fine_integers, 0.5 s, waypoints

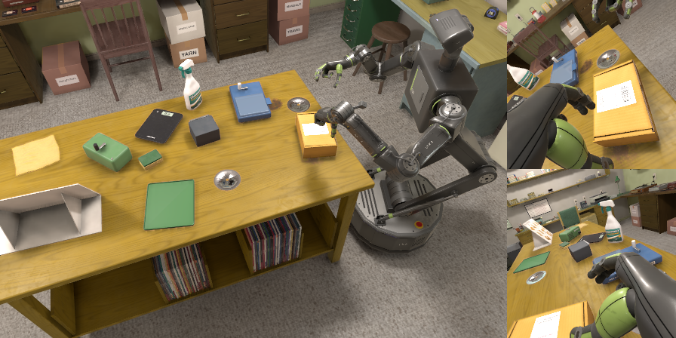R 471 -146 975, 40 75 -53, 92 -36 18, 73, tips 14 3 125, 23 90 126, 6 91 125, -10 40 66, -22 39 59. L 501 160 972, -4 -8 -100, -41 91 -5, 73, tips 15 -3 125, 23 -91 126, 6 -90 126, -10 -40 66, -21 -39 59. Base. Camera 764 1362 2125, 3 -65 -76, -100 -1 -3
47129,-14562,97470,-19456,-14790,-12268,7306,1444,268,12454,2335,9045,12573,618,9105,12529,-976,4049,6607,-2160,3933,5926,50128,16010,97207,6412,-30208,1021,7261,1524,-288,12474,2332,-9064,12571,630,-9034,12555,-992,-3998,6591,-2131,-3921,5941,0,0,0

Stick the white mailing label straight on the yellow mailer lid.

47125,-14661,97450,-19457,-14788,-12268,7310,1452,279,12457,2331,9065,12571,612,9123,12507,-980,4042,6590,-2138,3930,5897,52822,6206,86315,6111,-30530,-2027,7242,1532,-299,12476,2328,-9086,12569,626,-9055,12557,-955,-3986,6545,-2110,-3921,5945,-5,10,-1
